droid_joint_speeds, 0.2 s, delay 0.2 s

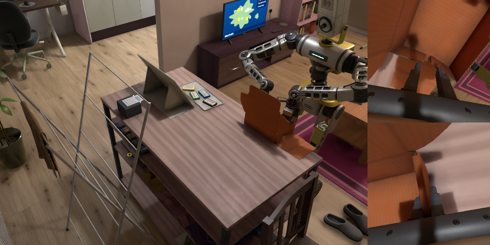R joints 57 39 -83 112 34 -79 76, 459 -126 885, 47 0 -88, -1 -100 0, 9. L joints 96 30 -110 102 91 -72 -6, 434 102 958, 3 0 -100, -97 -22 -3, 30. Torso joints 473. Base. Camera 1688 813 2058, -47 -62 -63, -79 61 -1

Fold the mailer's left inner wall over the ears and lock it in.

[0.01, 0.01, 0.01, 0.01, 0.02, -0.01, 0.00, 0.94, 0.13, 0.56, -0.21, 0.73, -0.58, 0.19, 1.71, 1.00, -0.009, 0.000, 0.000, 0.00]
